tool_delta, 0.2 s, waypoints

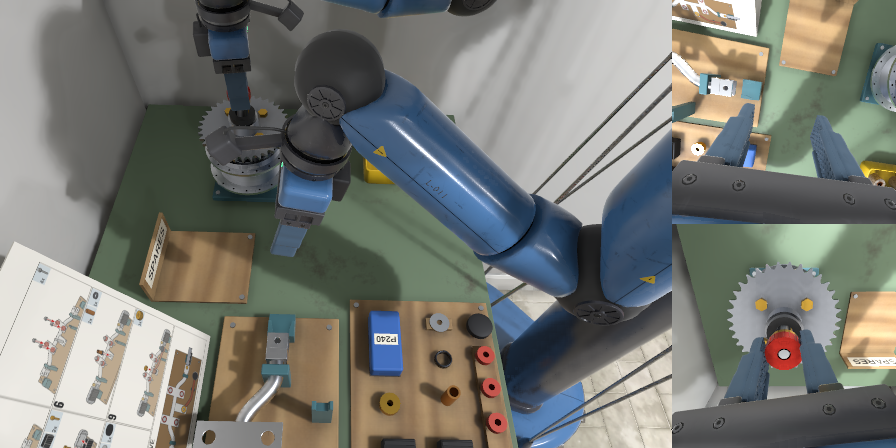R -132 480 567, 0 100 0, 17 0 -99, 34. L -43 465 315, -25 97 0, 1 0 100, 60. Base. Camera 676, 3 83 56, 100 -4 0

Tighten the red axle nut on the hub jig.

R499499500500500572490 L500500500500500500500 B500500500
